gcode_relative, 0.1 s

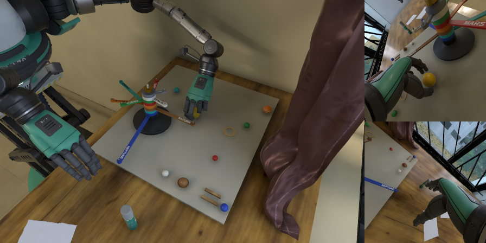R 462 -119 172, 0 0 -100, 100 0 0, 96, tips 15 -12 123, 21 106 124, 4 106 125, -13 107 122, -28 104 102. L 570 274 44, 0 1 -100, -6 100 1, 50, tips 15 -14 124, 24 -79 125, 6 -79 125, -10 -40 66, -21 -39 60. Base. Camera 835 -269 641, -34 58 -74, 86 50 0

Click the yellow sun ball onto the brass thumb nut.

T2 G91 G1 X0.0 Y0.0 Z0.0 A0.0 B0.0 C0.0 S41.0
